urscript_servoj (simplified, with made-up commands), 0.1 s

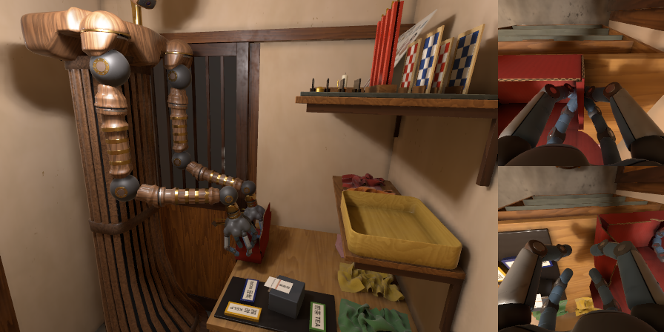R joints -13 -5 -10 94 3 -74 -22, 523 -28 932, 21 16 -96, 69 68 26, 56, tips 0 -38 179, 38 0 179, 0 38 179, -38 0 179. L joints -5 -7 5 85 0 -64 -45, 534 247 854, 24 0 -97, -69 71 -17, 10, tips 0 16 177, 14 -1 177, 1 -14 177, -15 2 177. Torso joints 725. Base. Camera 815 -1073 1624, -25 93 -26, 97 26 2
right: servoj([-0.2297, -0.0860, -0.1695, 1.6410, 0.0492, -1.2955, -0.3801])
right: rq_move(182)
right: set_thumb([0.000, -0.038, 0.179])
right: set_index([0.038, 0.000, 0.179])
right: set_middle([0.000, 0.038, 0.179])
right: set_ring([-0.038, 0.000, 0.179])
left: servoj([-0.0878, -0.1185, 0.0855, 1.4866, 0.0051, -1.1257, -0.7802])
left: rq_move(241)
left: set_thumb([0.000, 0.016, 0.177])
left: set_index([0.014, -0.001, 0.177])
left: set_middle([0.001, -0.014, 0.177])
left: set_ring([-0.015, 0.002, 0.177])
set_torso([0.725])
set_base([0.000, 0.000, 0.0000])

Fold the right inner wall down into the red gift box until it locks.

right: servoj([-0.2453, -0.0697, -0.1928, 1.6223, 0.0794, -1.2702, -0.3420])
right: rq_move(183)
right: set_thumb([0.000, -0.037, 0.179])
right: set_index([0.037, 0.000, 0.179])
right: set_middle([0.000, 0.037, 0.179])
left: servoj([-0.0877, -0.1188, 0.0855, 1.4873, 0.0059, -1.1255, -0.7802])
left: rq_move(255)
left: set_thumb([0.003, -0.005, 0.163])
left: set_index([-0.011, 0.016, 0.159])
left: set_middle([-0.015, 0.016, 0.155])
left: set_ring([0.011, -0.015, 0.159])
set_base([0.000, 0.000, 0.0004])
